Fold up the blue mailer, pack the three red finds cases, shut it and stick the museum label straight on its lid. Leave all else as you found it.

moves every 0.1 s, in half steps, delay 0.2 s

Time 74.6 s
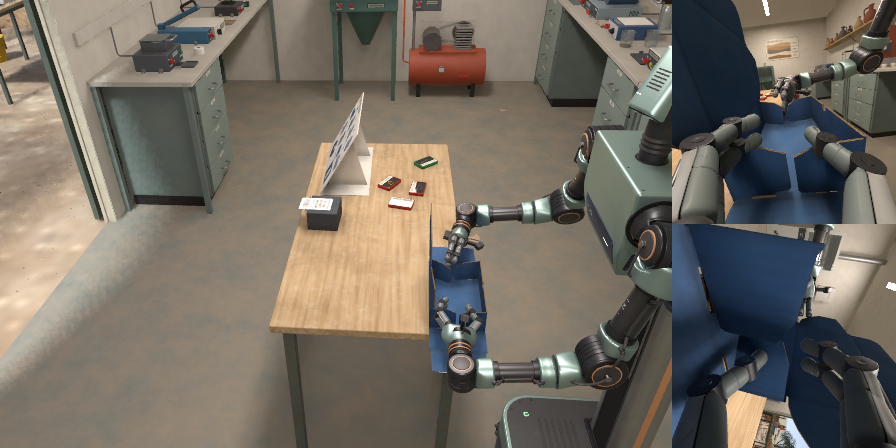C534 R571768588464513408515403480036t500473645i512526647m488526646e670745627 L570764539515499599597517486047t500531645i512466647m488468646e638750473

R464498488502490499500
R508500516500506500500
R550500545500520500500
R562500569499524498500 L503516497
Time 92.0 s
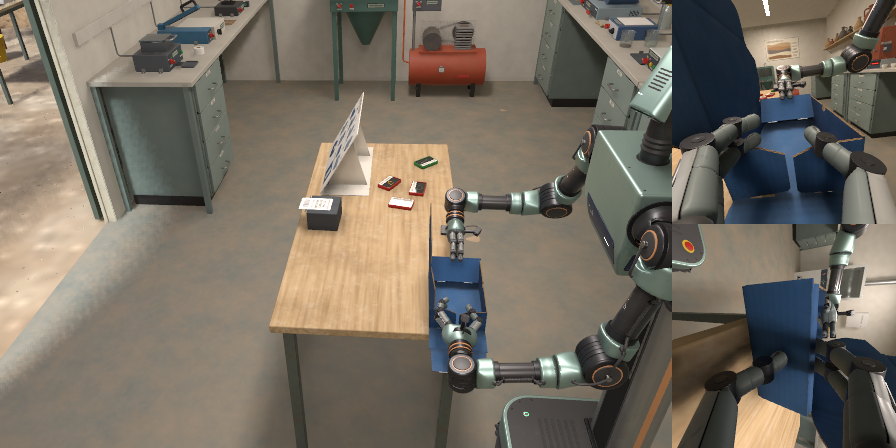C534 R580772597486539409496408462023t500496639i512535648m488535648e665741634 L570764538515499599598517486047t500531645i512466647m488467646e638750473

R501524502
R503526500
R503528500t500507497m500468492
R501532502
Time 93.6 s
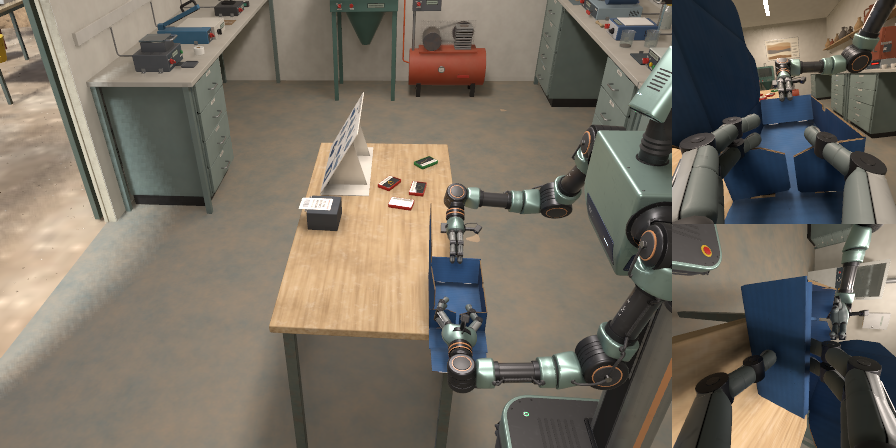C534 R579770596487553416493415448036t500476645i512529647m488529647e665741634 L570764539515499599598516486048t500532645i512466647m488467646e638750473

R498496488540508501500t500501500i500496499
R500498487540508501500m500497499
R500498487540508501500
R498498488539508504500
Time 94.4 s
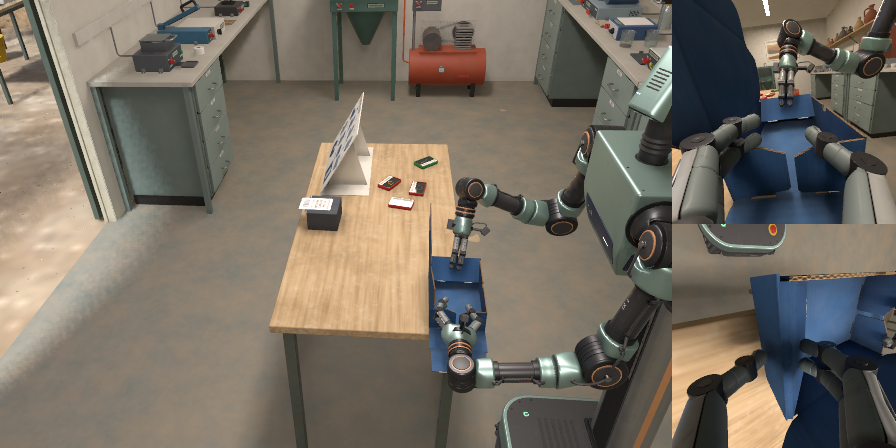C534 R579771592478589460487456411035t500473646i512524646m488525647e665749616 L570764539515499599598517486048t500532645i512466647m488468646e638750473

R498528494523500494500i500501500
R496530493529498491500
R496528493532498489500
R499516496521498491500i500499500
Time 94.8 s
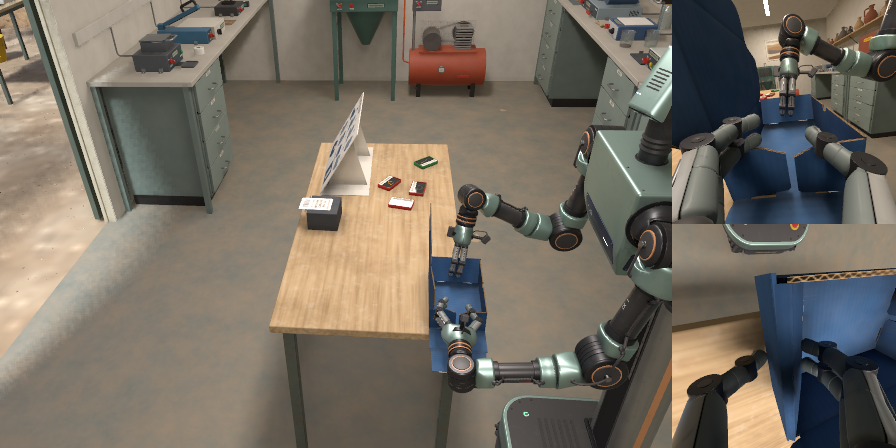C534 R579776592481595474486471405037t500473646i512526647m488526647e662752599 L570764539515499599598517486048t500532645i512466647m488468646e638750473

hold
hold
hold
hold
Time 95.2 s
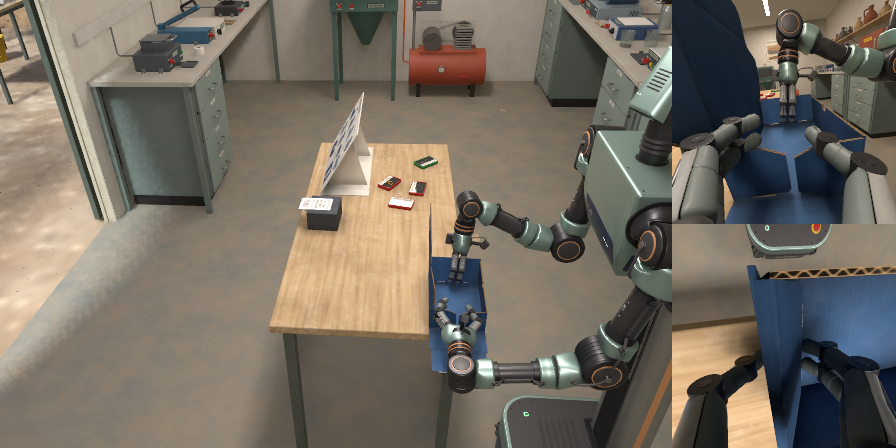C534 R579778591485597483486481403037t500473646i512526647m488526647e660751591 L570764538515499599598517486048t500532645i512466647m488468646e638750473

Rt500506500i500499500m500495500
R500502503i500499500
R502502506498500501500t500506500i500501500m500499500
R501502507496500501500t500505498i500496499m500496498
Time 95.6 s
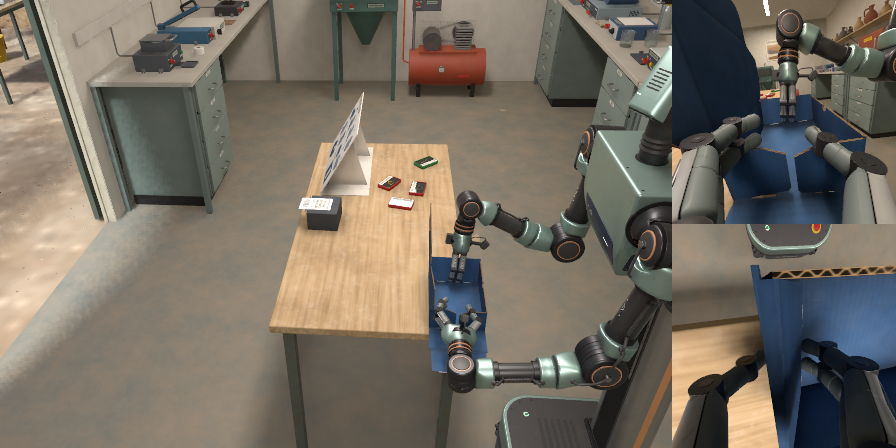C534 R579779591485597483486481403033t500476646i512526647m488525647e660751591 L570764538515499599598517486048t500532645i512466647m488468646e638750473

R501500507t500514494i500488497m500487496
R501500507496500501500t500522489i500479493m500478492
R501500507496500501500t500522489i500480493m500478492
R501500504494500499500t500520491i500485495m500482494
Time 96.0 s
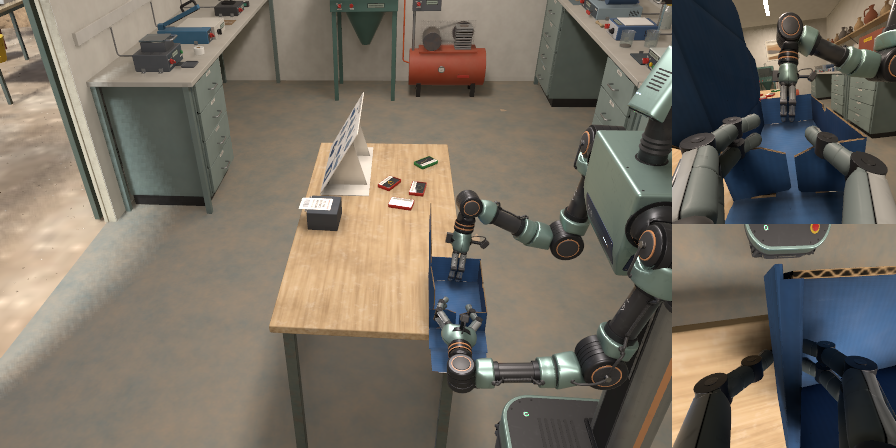C534 R579779593485597480486478403015t500485643i512517644m488517645e661752596 L570764539515499599598517486048t500532645i512466647m488468646e638750473

R501498502494500499500i500492498
R500498503496500501500t500515494i500491498
R500500503494500502500t500516493i500489497m500486495
R501500502491500502500t500516493i500488496m500484494
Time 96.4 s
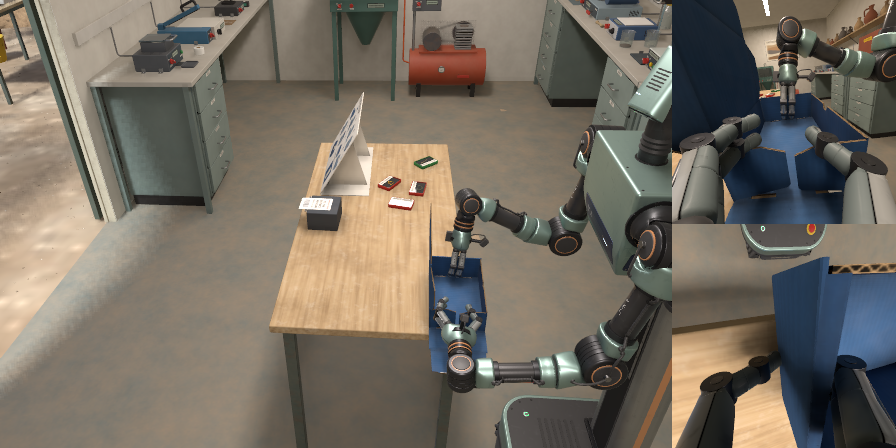C534 R579779594485596477486475404004t500491641i512512643m488512644e661751600 L570764539515499599598517486048t500532645i512466647m488467646e638750473

R498500501488500502500t500517492i500487495m500483493
R498500501486500501500
R500500503486500501500
R501500502486500501500t500518491i500486494m500481491
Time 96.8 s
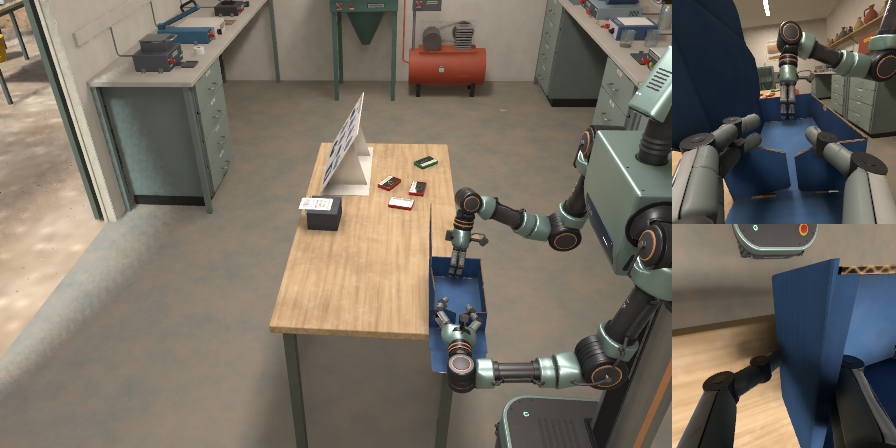C534 R579779594483594469487467407004t500491642i512512644m488512645e663751607 L570764539515499599598517486048t500532645i512466647m488467646e638750473

R500500500486502501500
R500498500486502501500
R500496503485500504500
R500496503485500504500
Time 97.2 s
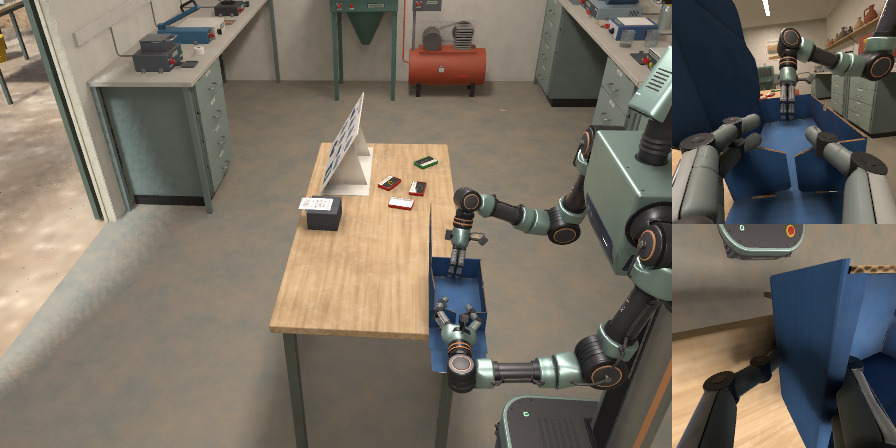C534 R579780594482590461486459410004t500490642i512511645m488512645e665750613 L570764539515499599598516486048t500532645i512466647m488468646e638750473

R500494503487500503500
R500494500488498502500
R500494500491498502500
R500494500496498501500
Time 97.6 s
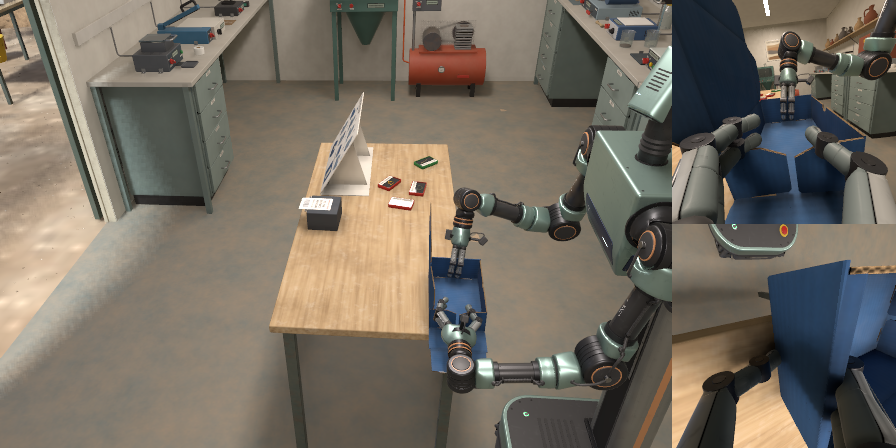C534 R579780594482589458486456411005t500489643i512511644m488512645e666749615 L569764538515499599598516486048t500532645i512466647m488468646e638750473

R499494498506498501500
R497494497514500499500
R499494496522500498500
R499496496524500498500
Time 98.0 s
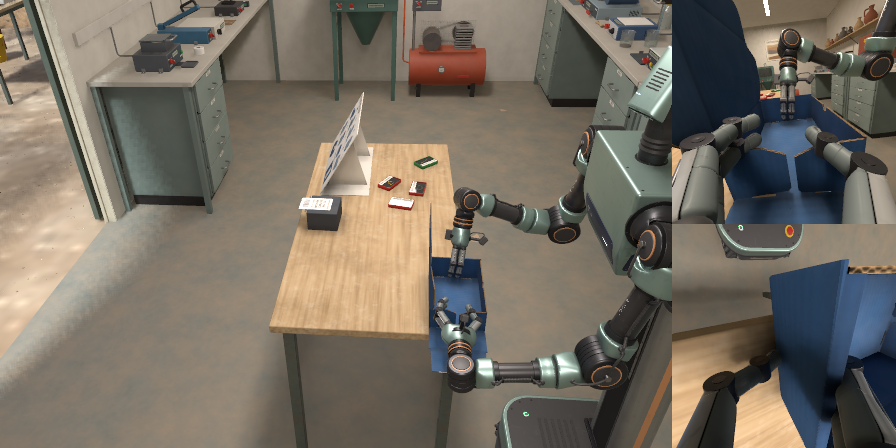C534 R579779594483593467486465407004t500491643i512511644m488512645e664750610 L570764539515499599598516486048t500532645i512466647m488467646e638750473

R499498496522500498500
R499498496516500497500
hold
hold
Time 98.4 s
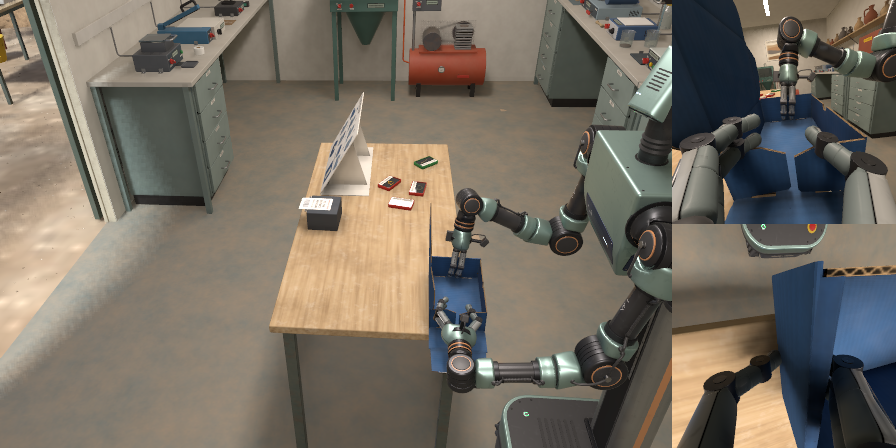C534 R579779594485597481486478403004t500490643i512511644m488511645e661752597 L570764539515499599598516486048t500532645i512466647m488467646e638750473

hold
R500502500
R500504500
R499506498
R499506498
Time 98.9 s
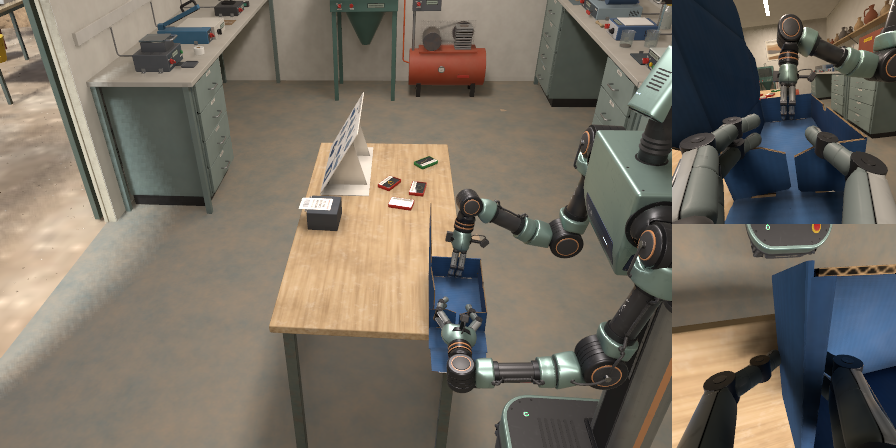C534 R579779594485597481486479403004t500490643i512510644m488511645e661752597 L570764539515499599598516486048t500532645i512466647m488467646e638750473

R499506498
R499508498
hold
R499508498
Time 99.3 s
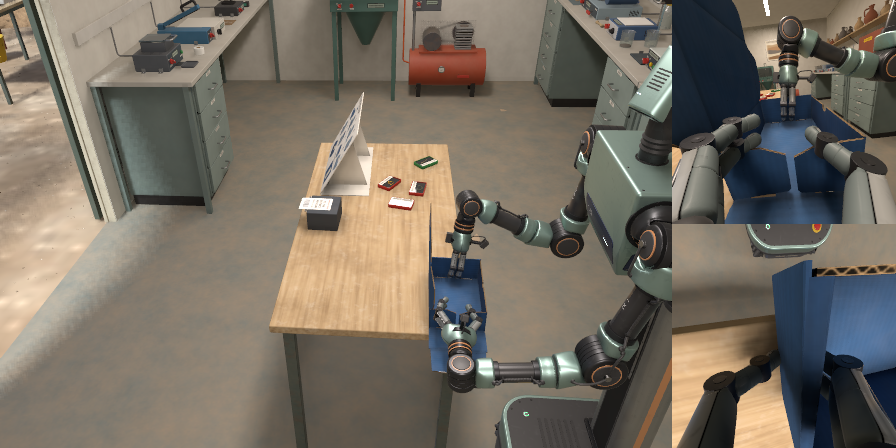C534 R579780594485597481486479403004t500490643i512510644m488511645e661752597 L570764539515499599598516486048t500532645i512466647m488467646e638750473

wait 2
R499512498
R499514498
R499516498
R499518498
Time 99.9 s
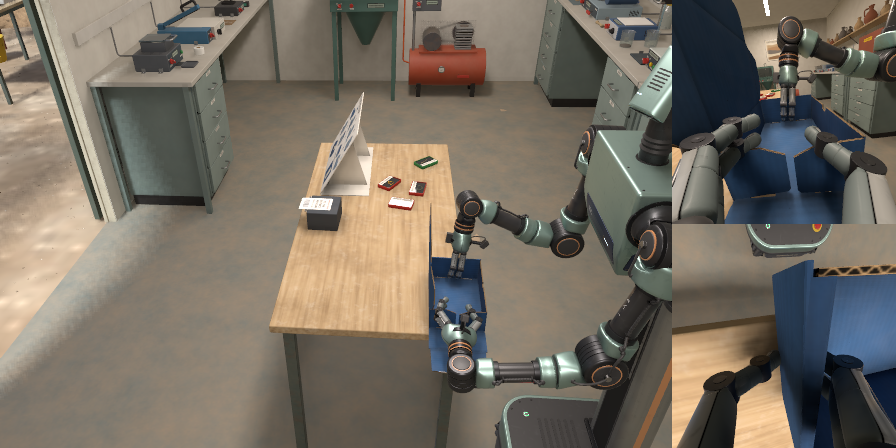C534 R579780594484597481486479403003t500490643i512510644m488511645e661752597 L570764539515499599598516486048t500531645i512466647m488467646e638750473

R499520498
R500522497t500520489i500486494m500484493
R500522497500500497500
hold
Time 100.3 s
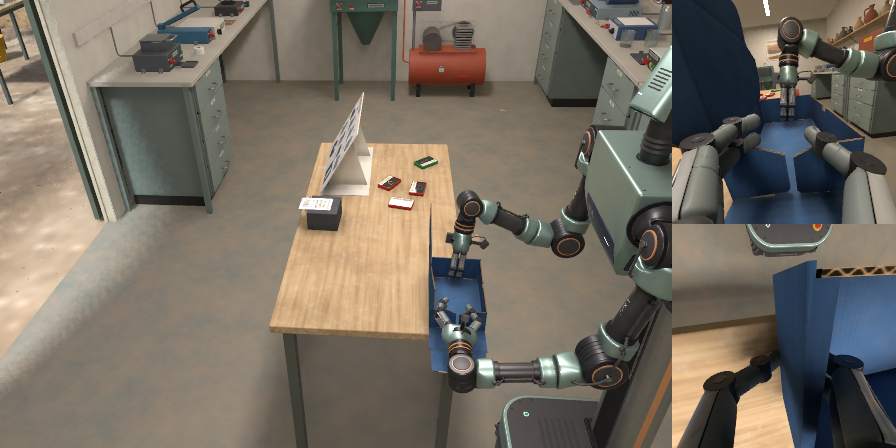C534 R579780594484597481486479403003t500491642i512511644m488511644e662752597 L570764539515499599598516486048t500531645i512466647m488467646e638750473

hold
R500522497505500496500
R499520496509500495500
R499520496512500495500
R499520496510500497500
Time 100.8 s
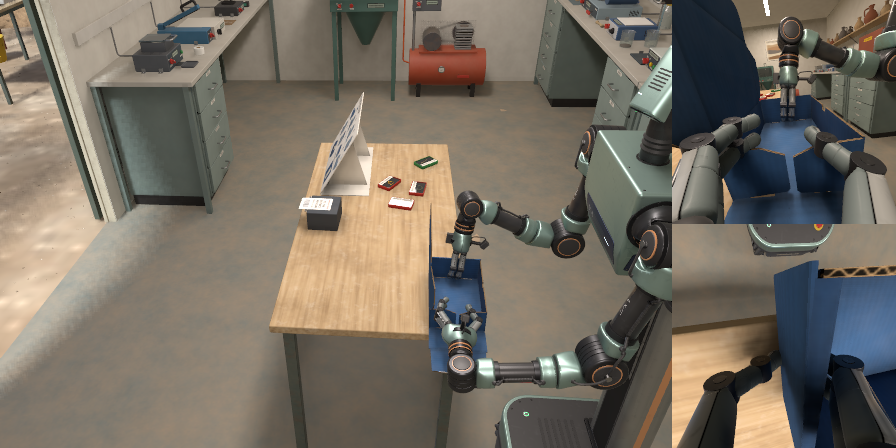C534 R579781594484598485486483403003t500491642i512511644m488511644e661752594 L570764538515499599598516486048t500531645i512466647m488467646e638750473

R499520496510500497500
R500520497509500495500
R500520497
hold
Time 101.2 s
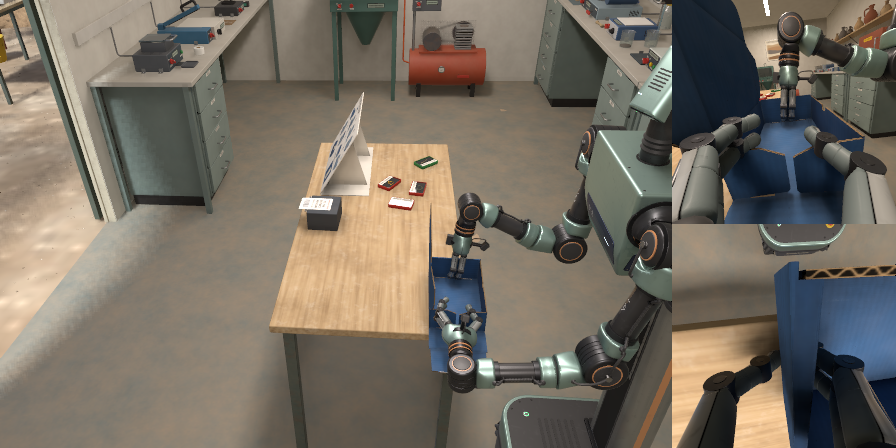C534 R579781594485599491486489402003t500491642i512511643m488511644e660751588 L570764538515499599598516486048t500531645i512466647m488467646e638750473

hold
R497502503500500500500
hold
R497504500
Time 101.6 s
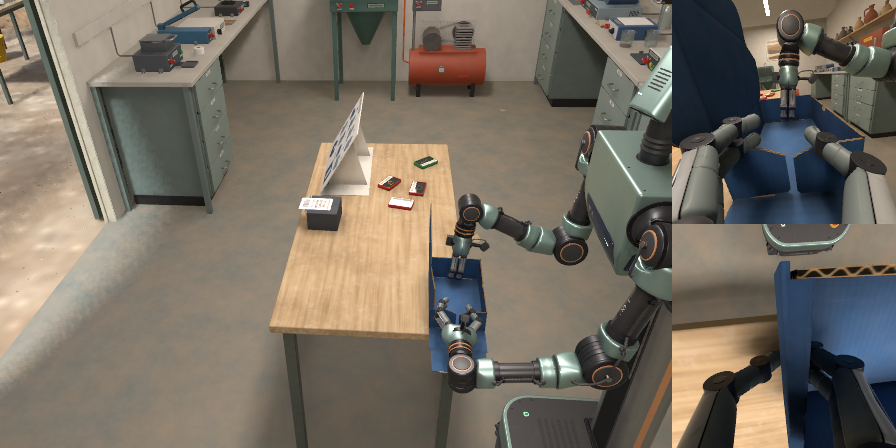C534 R579780594486599492486490401003t500490643i512511644m488511644e660751587 L570764538515499599598516486048t500531645i512466647m488467646e638750473

hold
R500500500
hold
hold
hold
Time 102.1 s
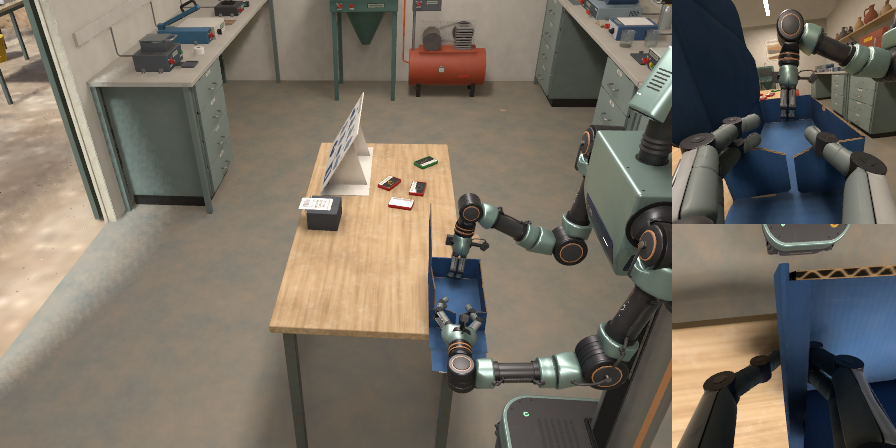C534 R579780594485599492486490401003t500490643i512511644m488511644e660751587 L570764539515499599598516486048t500532645i512466647m488467646e638750473

hold
Rt500511495i500493497m500492497
Rt500499500i500499500m500499500
Rt500499500i500501500m500501500
Rt500498500i500503500m500503500
Rt500497500i500504500m500504500
Ri500503500m500503500
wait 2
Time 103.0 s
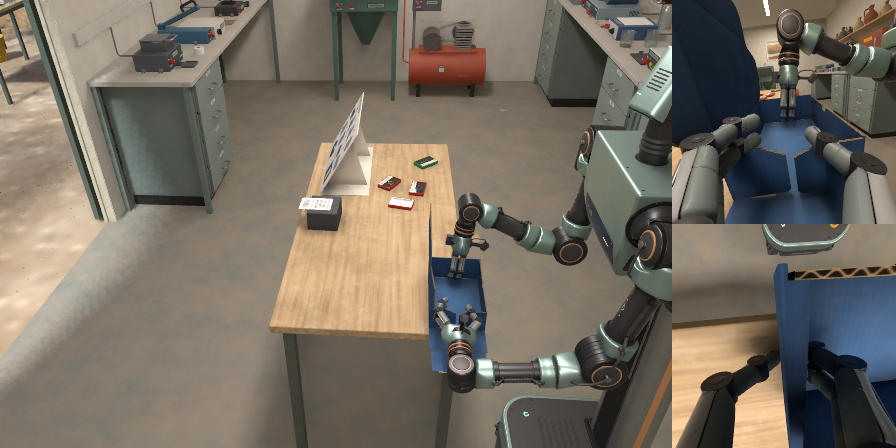C534 R579780594486599493486491401011t500487643i512515644m488515645e660751587 L570764539515499599598516486048t500532645i512466647m488467646e638750473

hold
R498500501
R500506500
R502516499502500499500
R503516497
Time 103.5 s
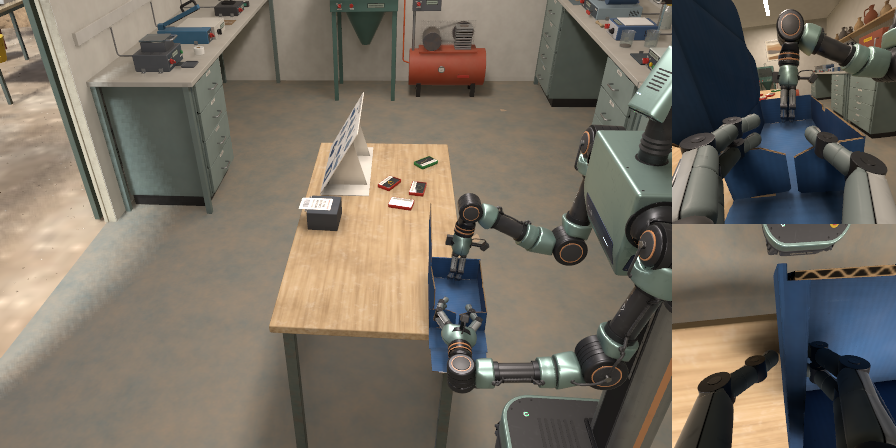C534 R579780594486599493486491401014t500485643i512516644m488516645e660751587 L570764538515499599598516486048t500532645i512466647m488467646e638750473

R503512500500500497500
R503508500
R503504500
R503502500
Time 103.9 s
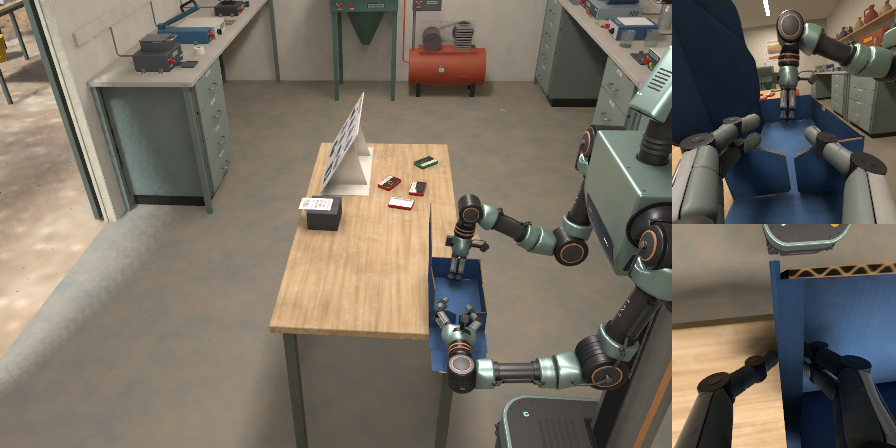C534 R579781594486599493486491401013t500485643i512515643m488516645e660751586 L570764538515499599598516486048t500532645i512466647m488467646e638750473

Ri500501502
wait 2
R502494499490500500500
R502484499480500504500
R500472503474500506500
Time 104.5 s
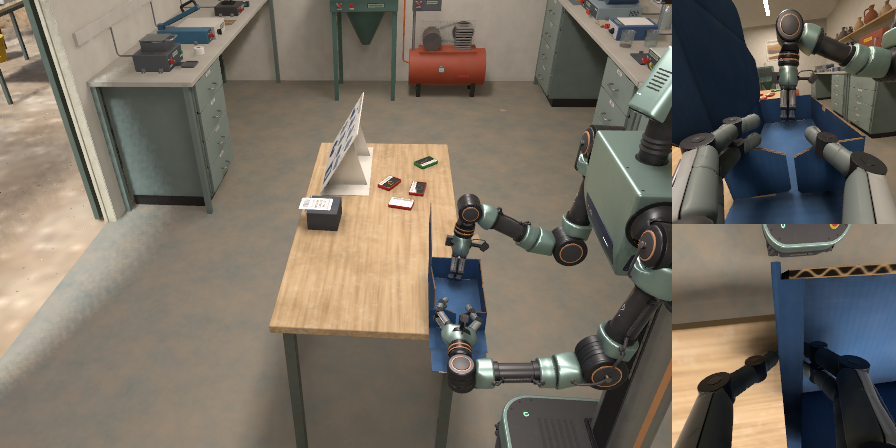C534 R579780593487599490485488402014t500485643i512516645m488516645e660751589 L570764538515499599598516486048t500532645i512466647m488467646e638750473

R501464504469500507500t500501499
R503458503468502508500t500502499i500499500
R504458505468502508500m500498499
R502466506464498506500i500498499
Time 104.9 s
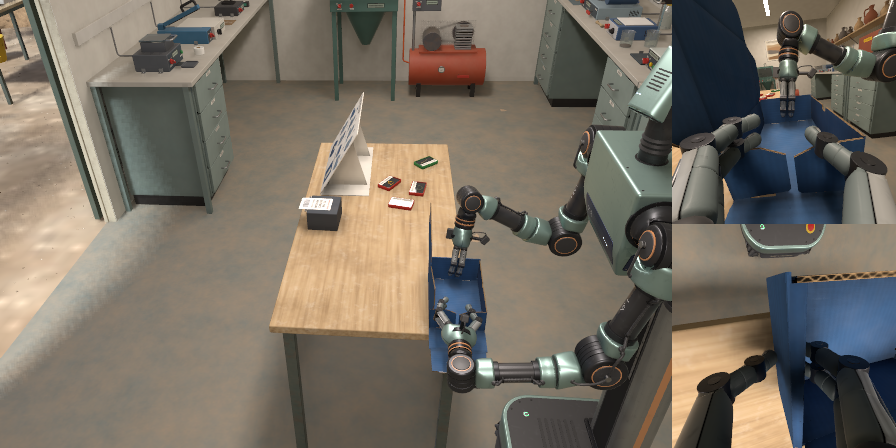C534 R579774594482594472486470406015t500484643i512517645m488517645e662751607 L570764539515499599598516486048t500532645i512466647m488467646e638750473

R501476507460496502500m500497499
R502482509460496499500t500503499
R500486510460496499500i500497498m500496499
R500494510460494499500
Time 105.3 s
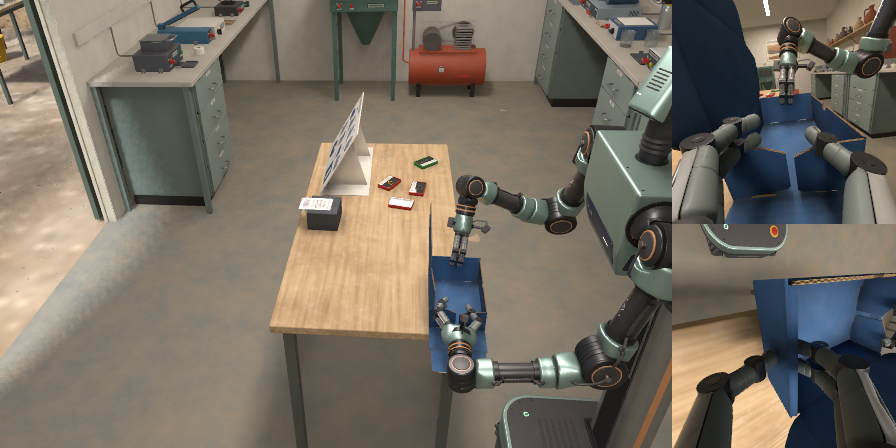C534 R580767594480581445488442419016t500484644i512517645m488517645e666745628 L570764539515499599598516486048t500532645i512466647m488467646e638750473

R502502509460494502500i500496498
R502506509460494502500t500504498i500496498m500496498
R502506509462494501500t500505498m500495498
R502506506463492499500i500495498
